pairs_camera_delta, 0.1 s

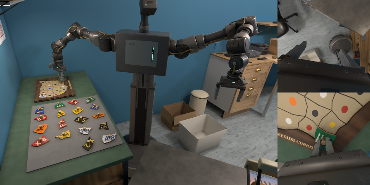R -718 -136 1645, -4 88 46, -91 -22 34, 15. L 488 31 983, -4 89 46, -99 -11 12, 110. Base. Camera 718, 4 -89 -46

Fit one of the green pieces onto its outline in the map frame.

R: position x=+0 y=+4 z=+1 grip=-5 | L: position x=+0 y=+0 z=+0 | base forward=+0 left=+0 turn_left=+0.0
